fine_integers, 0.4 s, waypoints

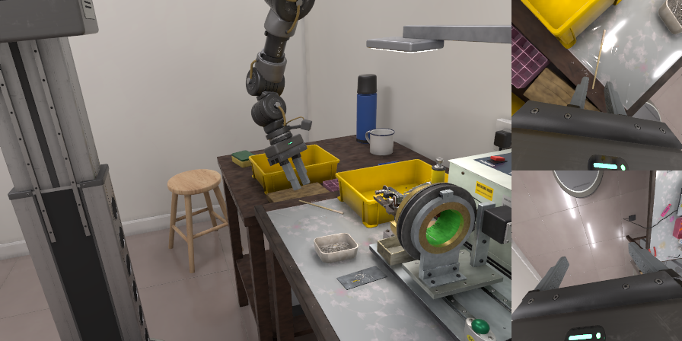R 485 98 553, 0 0 -100, 0 100 0, 110. L -25 596 58, 37 25 -89, 56 -83 0, 30. Camera 870 300 478, -91 18 -37, 23 97 -9
48509,9809,55300,1,-31411,15,11000,-2550,59628,5843,-27997,-8655,-6707,3011

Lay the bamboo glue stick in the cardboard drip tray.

48496,9812,55305,-1,-31413,10,11000,-1960,60311,1160,-27976,-8675,-6702,3011
